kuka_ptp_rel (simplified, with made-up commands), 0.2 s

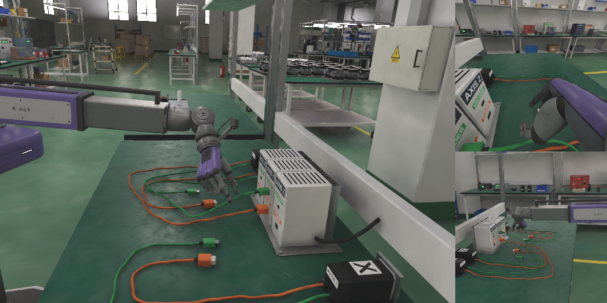R joints -17 86 199 -48 -74 132, 821 80 112, 58 -2 -81, -7 -100 -2, 17, tips 15 23 122, 15 72 123, 6 37 87, -8 31 78, -18 32 71. Torso joints 611. Base. Camera 996 -693 499, -23 92 -32, 97 25 4

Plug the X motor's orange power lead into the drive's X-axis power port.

PTP_REL {A1 2.37, A2 -1.89, A3 -28.2, A4 -1.89, A5 3.67, A6 2.50}
GRIP(17.0)
